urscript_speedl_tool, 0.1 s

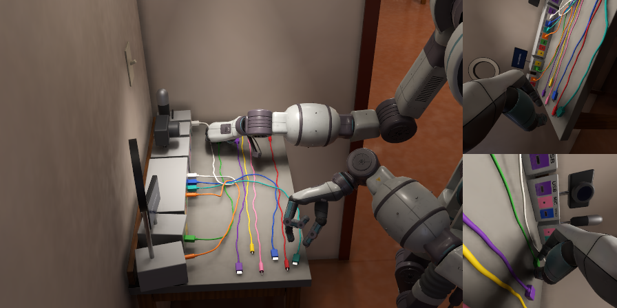R -84 1066 1637, -12 66 74, -99 -13 -4, 7, tips 19 39 153, 24 78 155, 9 54 93. L 143 1007 1055, -29 76 -58, 95 14 -28, 9, tips 21 -37 153, 23 -79 155, 9 -55 93. Base. Camera 1084, -2 57 82, 100 4 0

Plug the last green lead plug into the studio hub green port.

speedl(in_tool([0.015, -0.007, -0.002, 0.00, 0.00, 0.00]), a=5) # right
rq_move(238) # right
set_thumb([0.000, 0.000, 0.000]) # right
set_index([0.000, 0.000, 0.000]) # right
set_middle([0.000, 0.000, 0.000]) # right
speedl(in_tool([0.000, 0.000, 0.000, 0.00, 0.00, 0.00]), a=5) # left
rq_move(235) # left
set_thumb([0.000, 0.000, 0.000]) # left
set_index([0.000, 0.000, 0.000]) # left
set_middle([0.000, 0.000, 0.000]) # left
set_base([0.000, 0.000, 0.00])
